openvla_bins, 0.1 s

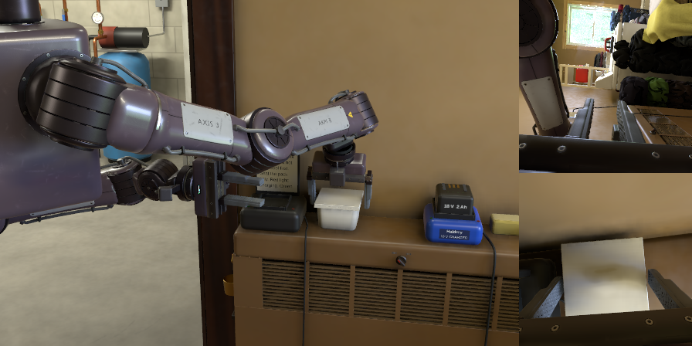R 181 61 1415, 9 78 62, 97 7 -23, 110. L -5 35 1159, 92 11 -37, 1 95 31, 30. Camera 556, -1 -95 -31

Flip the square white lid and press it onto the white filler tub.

128 128 128 128 128 128 255 128 128 128 128 128 128 69
